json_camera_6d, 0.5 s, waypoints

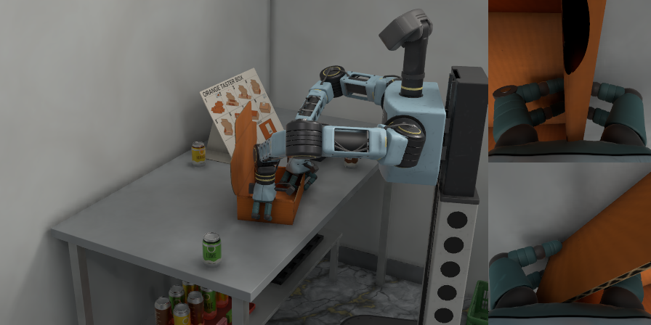R 184 100 2157, 1 92 40, -80 24 -54, 6, tips 19 -16 107, 19 6 107, -19 10 108, -19 -17 108. L 62 184 1952, -1 94 34, -22 32 -92, 6, tips 19 10 107, 19 -11 107, -19 -11 107, -19 10 106. Base. Camera 922, 0 -92 -38
{"right": {"position": [0.184, 0.100, 2.157], "rotation": [0.594, 0.315, -0.740, -0.805, 0.239, -0.544], "gripper": 0.006, "thumb": [0.019, -0.016, 0.107], "index": [0.019, 0.006, 0.107], "middle": [-0.019, 0.010, 0.108], "ring": [-0.019, -0.017, 0.108]}, "left": {"position": [0.062, 0.184, 1.952], "rotation": [0.975, 0.086, -0.207, -0.224, 0.324, -0.919], "gripper": 0.006, "thumb": [0.019, 0.010, 0.107], "index": [0.019, -0.011, 0.107], "middle": [-0.019, -0.011, 0.107], "ring": [-0.019, 0.010, 0.106]}, "base": [0.000, 0.000, 0.000]}

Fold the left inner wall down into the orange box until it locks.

{"right": {"position": [0.184, 0.104, 2.159], "rotation": [0.594, 0.305, -0.744, -0.804, 0.242, -0.543], "gripper": 0.005, "thumb": [0.019, -0.017, 0.107], "index": [0.019, 0.006, 0.106], "middle": [-0.019, 0.009, 0.108], "ring": [-0.019, -0.018, 0.108]}, "left": {"position": [0.061, 0.194, 1.955], "rotation": [0.974, 0.083, -0.209, -0.225, 0.324, -0.919], "gripper": 0.005, "thumb": [0.019, 0.011, 0.106], "index": [0.019, -0.012, 0.107], "middle": [-0.019, -0.012, 0.106], "ring": [-0.019, 0.010, 0.106]}, "base": [0.000, 0.000, 0.000]}
